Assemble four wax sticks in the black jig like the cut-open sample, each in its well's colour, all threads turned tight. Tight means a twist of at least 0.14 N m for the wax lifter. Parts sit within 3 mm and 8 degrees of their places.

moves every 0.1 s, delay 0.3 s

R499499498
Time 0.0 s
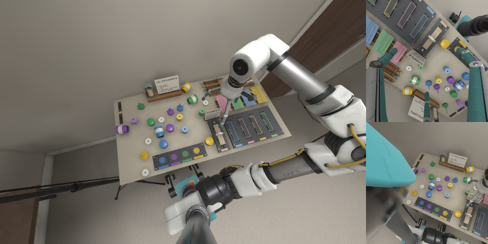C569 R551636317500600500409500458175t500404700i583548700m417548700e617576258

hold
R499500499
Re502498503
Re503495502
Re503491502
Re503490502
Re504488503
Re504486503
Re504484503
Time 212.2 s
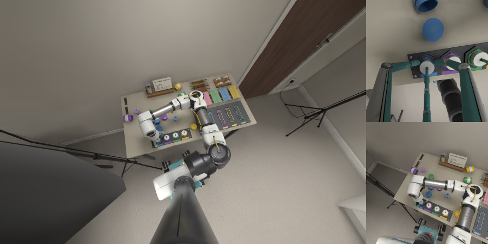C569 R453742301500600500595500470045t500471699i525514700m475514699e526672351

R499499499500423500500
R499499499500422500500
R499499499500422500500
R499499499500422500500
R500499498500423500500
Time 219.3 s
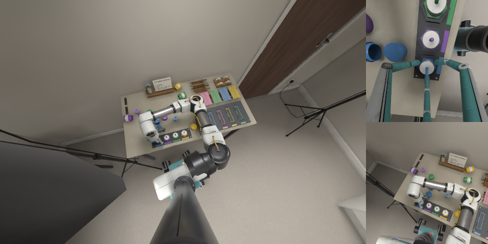C569 R453743301500600500508500400045t500471699i525515700m475515700e527680349

R500499499500422500500
R500499499500422500500
R500499498500422500500
R499499499500423500500
R499499499500423500500
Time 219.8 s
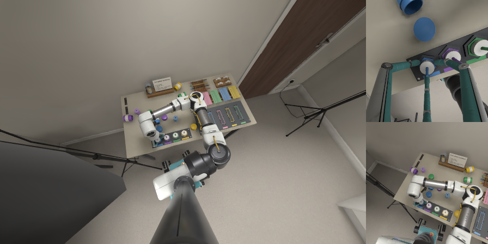C569 R453743301500600500592500460045t500471699i525515700m475515700e526673351

R499499499500422500500
R500499499500422500500
R500499499500422500500
R500499498500423500500
R499500498500423500500
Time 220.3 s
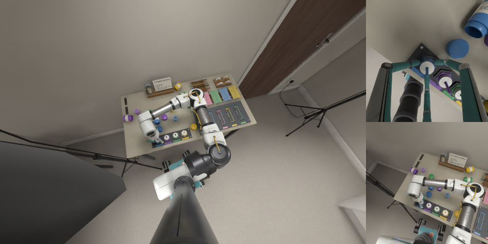C569 R453743301500600500584500554045t500471699i525515700m475515700e526668351

R499499499500422500500
R499499499500422500500e500487502
R500499499500422500500
R500499499500422500500
R500500498500422500500
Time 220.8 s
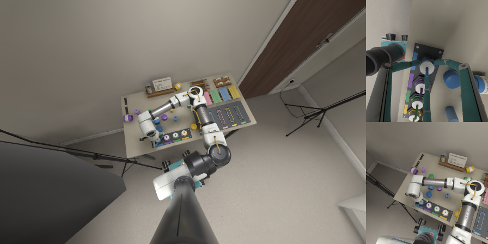C569 R453743301500600500492500600045t500471699i525515700m475515700e525663352

R499499499500435500500
R499499499500459500500
hold
R500499498500493500500
hold
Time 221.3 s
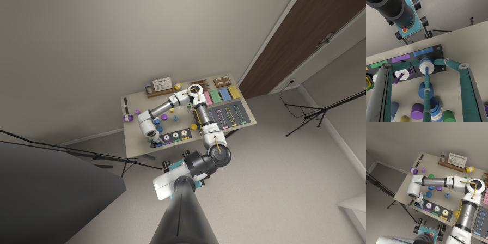C569 R453742301500600500409500541045t500471699i525515700m475515700e524658352

hold
hold
Rt500502500i497498500m503498500
Rt500504500i496497500m505497500
Rt500504500i496497500
Rt500504500i496498500m505497500
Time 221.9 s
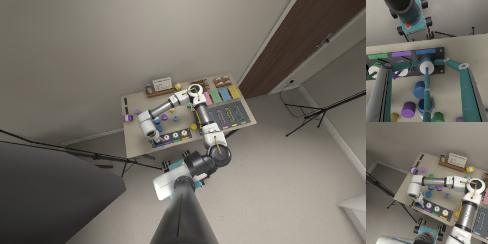C569 R453742300500600500406500535044t500471699i525514700m475515700e524658352

Rt500504500i495498500m501499500
Rt500501500i497499499m503498499
R499500499t500505498i492495497m509495497
Rt500508498i489494496m513493496
R499500499500504499500t500508498m512493496
R500499499500525499500
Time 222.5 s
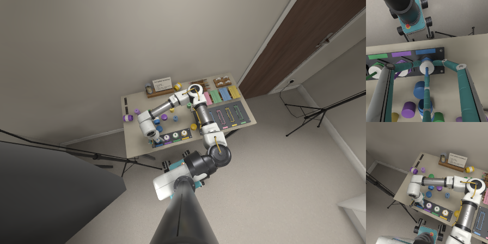C569 R453742300500600500406500535036t500475700i521512700m479512700e524658353

R500499499500549500500
R500500499500567500500m510493497
R500500499500575500500i489496497
R500500499500578500500
R500500499501579500500
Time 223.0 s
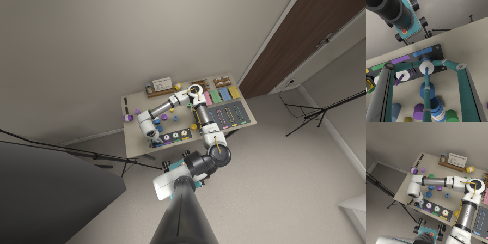C569 R453743301500600499422501563034t500476699i521511699m480512699e524659352

R500500499501580500500e504509500
R500499499500580500500
R500499499500580500500
R500500498500580500500
R499500498500580500500
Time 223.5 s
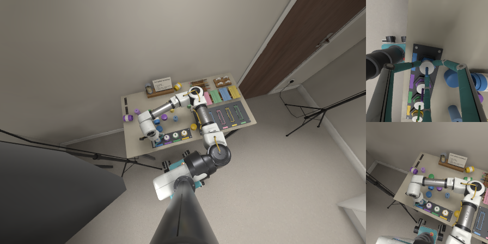C569 R453743301500600500520500598034t500476699i521511699m480512699e525663352

R499500498500580500500
R500500498500580500500
R500499498500580499500i488496497m511492497
R499500498500580499500m510492497
R499500498500578499500
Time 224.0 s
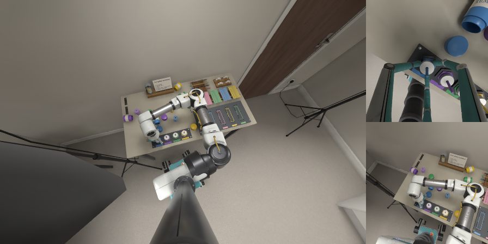C569 R453743301499600500599501514034t500477699i521511699m480512700e526670351

R499500498501570500500
R499499498501559500500t500508498i487496497m511492496
R499499498500546500500t500507498i488497497m510492496
R499499499500537500500t500508498i487496496m511492496
R499500499500531500500t500510498i485495496m513491496e502504499
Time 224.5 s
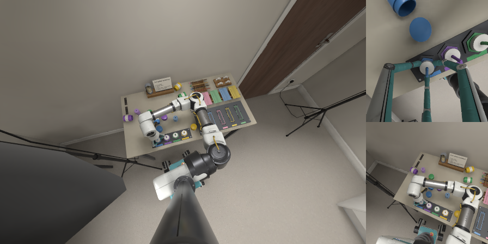C569 R453743300500600500563500423033t500476699i521511699m480512700e526676350

R499500499500528500500t500511497i484494495m515490495
R499499498500526500500t500507498i489496497m510493497
R499499498500526500500i488496497m510492496
R500499498500526500500t500508498i485496496m511490496
R500499499501526500500t500510497i483496495m512489495
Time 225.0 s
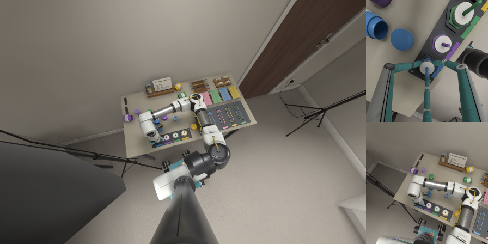C569 R453743301500600500526500403033t500477699i521511699m481512700e526678349

R500500499501521500500i482497495m513488495
R499500499500516500500t500510497i481498495m512487495
R499499499500512500500i481499495m512486495
R499499499500510500500m512485495
R499499499500499500500
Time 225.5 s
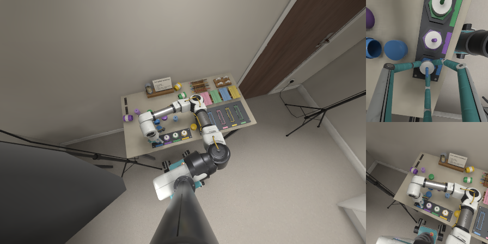C569 R453743300500600500491500400033t500477698i522509699m482514699e527681348

Ri480500495m511485495
hold
hold
hold
Rt500508498i486498496m510489496
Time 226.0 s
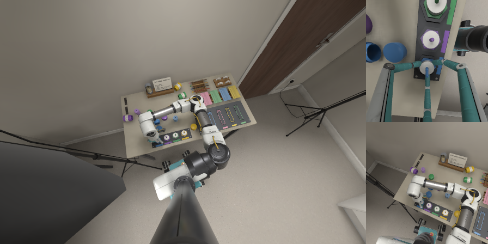C569 R453743300500600500488500401033t500477698i521510699m481513699e527681348

Rt500503499i494500499m504495499
Rt500499500i501500500m499500500
Rt500499500i501501500m499500500
Rt500498500i501501500m498501500
Rt500498500i501502500m498501500
Rt500495500i504504500m495503500
Rt500493501i506506500m493503500
Ri504504500m494502500
hold
R500499498t500498500i500501500
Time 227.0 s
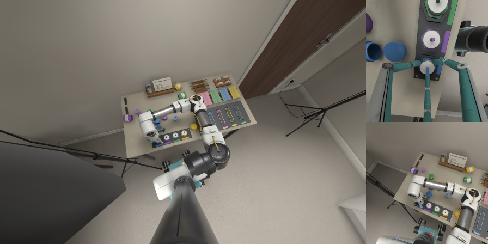C569 R453743301500600500488500401044t500472699i526513699m476516700e527681348

R500492498t500499500
R501484500
R503473508e506481507
R507465518e514466512
R513463534e526461514
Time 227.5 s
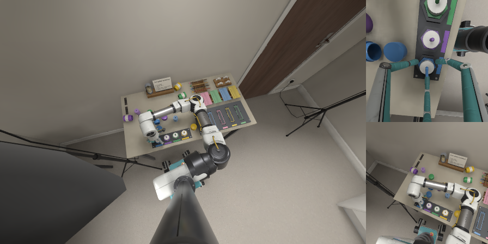C569 R453742300500600500488500401053t500467699i529516699m472517700e527681348

R519466547e541465514
R523476558
R526485565
R527493568
R527497570
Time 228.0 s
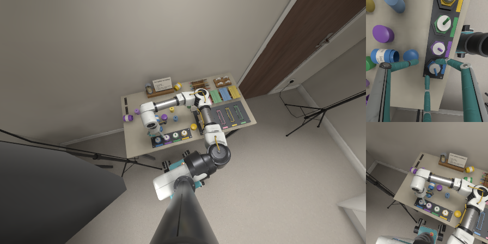C569 R458730312500600500488500401053t500467699i529517699m472517700e534669353

R527499570
R527499569
R527501569
R527502568
R524506561
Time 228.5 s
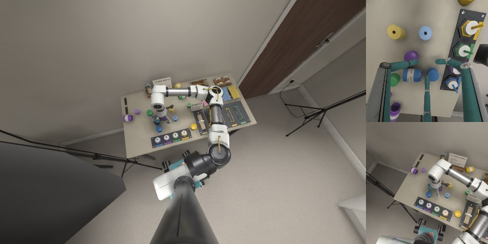C569 R468727340500600499488499401053t500467699i529517699m472517700e554665354

R520508550
R514511535
R509512522
R505511511
R502509504
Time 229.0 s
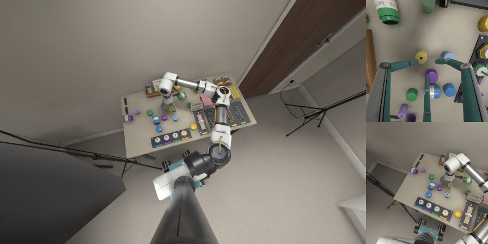C569 R478730367500600499489499401053t500467699i529517699m472517700e565663352

R500505500
R499503499
hold
hold
hold
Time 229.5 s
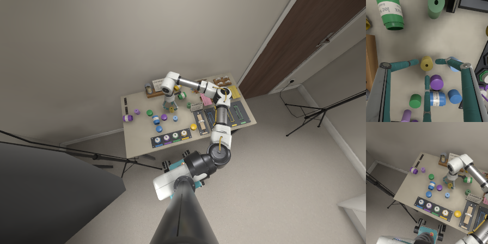C569 R479734370500600500488500401053t500467699i529517699m472517700e566665352

R499501498
R498504498
R498511498
R498515498
R499515498
R499511499
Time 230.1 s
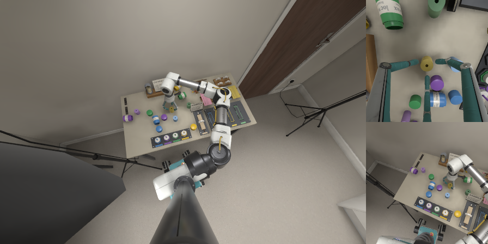C569 R479736370500600500488500401053t500467699i529517699m472517700e566666352

R499507499
R499505498
hold
hold
hold
